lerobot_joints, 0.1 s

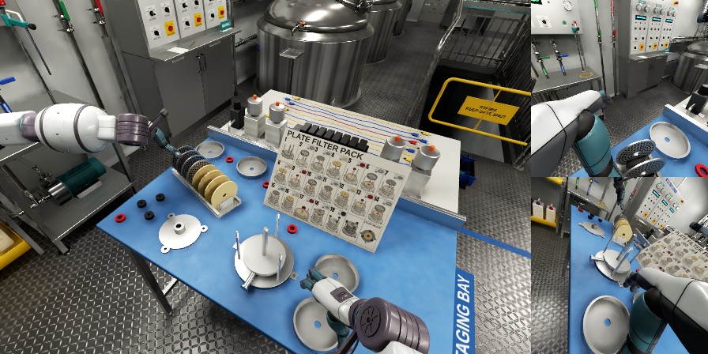R joints 112 97 -96 114 109 -50 -42, 535 -492 75, 0 -2 -100, 64 76 -1, 119, tips 21 -29 142, 30 145 144, 6 146 144. L joints 109 49 -85 113 39 -99 141, 797 245 155, 48 -15 -87, -31 -95 0, 119, tips 22 44 130, 30 -160 131, 6 -160 132. Torso joints 437. Base. Camera 243 -471 773, 65 34 -68, 48 -88 2
{"right_j1.pos": 112.3, "right_j2.pos": 96.7, "right_j3.pos": -95.6, "right_j4.pos": 114.4, "right_j5.pos": 109.4, "right_j6.pos": -50.2, "right_j7.pos": -42.3, "right_grip.pos": 100, "right_thumb_x.pos": 21.1, "right_thumb_y.pos": -29.4, "right_thumb_z.pos": 142.1, "right_index_x.pos": 29.7, "right_index_y.pos": 145.4, "right_index_z.pos": 143.8, "right_middle_x.pos": 5.7, "right_middle_y.pos": 145.9, "right_middle_z.pos": 144.3, "left_j1.pos": 108.8, "left_j2.pos": 49.5, "left_j3.pos": -84.7, "left_j4.pos": 112.9, "left_j5.pos": 38.6, "left_j6.pos": -99.2, "left_j7.pos": 141.2, "left_grip.pos": 100, "left_thumb_x.pos": 21.6, "left_thumb_y.pos": 44.2, "left_thumb_z.pos": 130.4, "left_index_x.pos": 30.0, "left_index_y.pos": -159.8, "left_index_z.pos": 131.0, "left_middle_x.pos": 5.7, "left_middle_y.pos": -159.5, "left_middle_z.pos": 132.1, "t1.pos": 437.5, "forward.pos": 0.0, "left.pos": 0.0, "turn_left.pos": 0.0}

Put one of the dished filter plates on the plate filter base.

{"right_j1.pos": 111.0, "right_j2.pos": 96.2, "right_j3.pos": -96.8, "right_j4.pos": 113.6, "right_j5.pos": 110.7, "right_j6.pos": -48.4, "right_j7.pos": -44.6, "right_grip.pos": 100, "right_thumb_x.pos": 21.6, "right_thumb_y.pos": -29.8, "right_thumb_z.pos": 141.8, "right_index_x.pos": 29.8, "right_index_y.pos": 144.6, "right_index_z.pos": 143.9, "right_middle_x.pos": 5.7, "right_middle_y.pos": 146.1, "right_middle_z.pos": 144.3, "left_j1.pos": 108.8, "left_j2.pos": 49.4, "left_j3.pos": -84.7, "left_j4.pos": 112.9, "left_j5.pos": 38.6, "left_j6.pos": -99.2, "left_j7.pos": 141.2, "left_grip.pos": 100, "left_thumb_x.pos": 21.6, "left_thumb_y.pos": 37.2, "left_thumb_z.pos": 137.4, "left_index_x.pos": 30.0, "left_index_y.pos": -151.8, "left_index_z.pos": 138.0, "left_middle_x.pos": 5.7, "left_middle_y.pos": -151.5, "left_middle_z.pos": 140.1, "t1.pos": 437.5, "forward.pos": 0.0, "left.pos": 0.0, "turn_left.pos": 0.0}
